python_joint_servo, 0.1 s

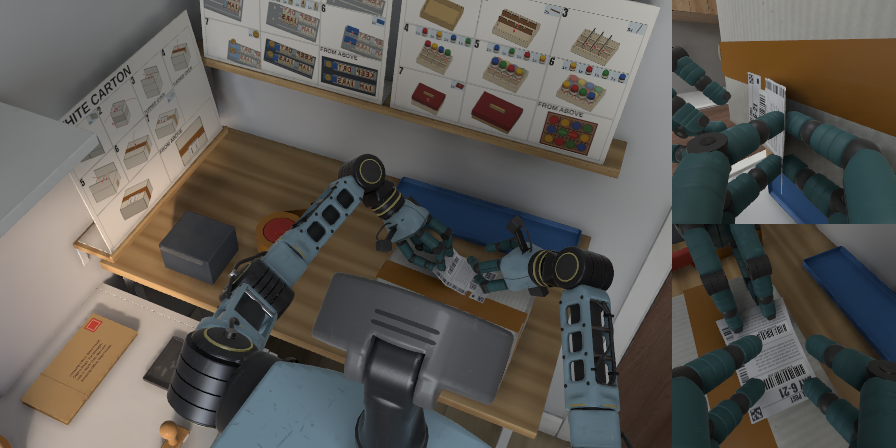R joints 42 -3 -25 73 48 -73 50, 600 72 1035, 28 71 -64, 93 -36 0, 30, tips 19 -23 131, 19 23 131, -19 23 131, -19 -23 131. L joints 48 25 -26 58 84 -88 -78, 593 155 1004, 4 -76 -65, -3 65 -76, 0, tips 19 6 130, 19 -6 131, -19 -7 130, -19 4 130. Torso joints 789. Base. Camera -207 -102 1993, 58 35 -74, 51 -86 -1
right.servo_j([0.729, -0.046, -0.439, 1.272, 0.837, -1.274, 0.866])
right.gripper.move(0.030)
right.move_thumb(0.019, -0.023, 0.131)
right.move_index(0.019, 0.023, 0.131)
right.move_middle(-0.019, 0.023, 0.131)
right.move_ring(-0.019, -0.023, 0.131)
left.servo_j([0.840, 0.432, -0.447, 1.013, 1.470, -1.535, -1.354])
left.gripper.move(0.000)
left.move_thumb(0.019, 0.006, 0.130)
left.move_index(0.019, -0.006, 0.131)
left.move_middle(-0.019, -0.007, 0.130)
left.move_ring(-0.019, 0.004, 0.130)
torso.move(0.789)
base.move(0.000, 0.000, 0.000)

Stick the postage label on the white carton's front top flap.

right.servo_j([0.713, -0.064, -0.452, 1.229, 0.826, -1.226, 0.842])
right.move_thumb(0.019, -0.022, 0.131)
left.servo_j([0.851, 0.434, -0.479, 1.027, 1.427, -1.533, -1.327])
left.move_thumb(0.019, 0.001, 0.128)
left.move_index(0.019, 0.008, 0.124)
left.move_middle(-0.019, 0.005, 0.124)
left.move_ring(-0.019, -0.006, 0.125)
